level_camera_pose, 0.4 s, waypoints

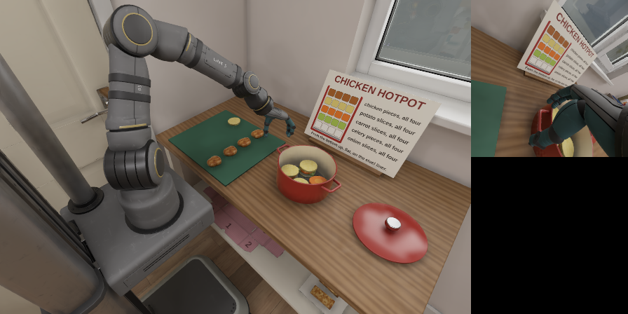R 122 492 660, 0 100 0, 100 0 6, 62, tips 12 2 105, 18 76 106, 3 77 105. Base. Camera 625, -3 67 74, 100 4 0
R530623415500600500600500506062t500500500i500500500m500500500 B500500500

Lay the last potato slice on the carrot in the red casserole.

R511629449500600500590500544062
